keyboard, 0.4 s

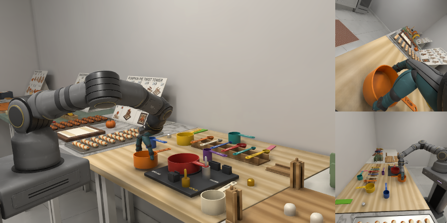R -108 394 1234, -2 100 1, -57 -2 82, 81, tips 13 -11 102, 18 88 105, 3 86 105. Base. Camera 444, -1 19 98, 100 6 0

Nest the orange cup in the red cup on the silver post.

> r31 x10 thumb 0 -1 0 index 0 -1 1 middle 0 -1 1
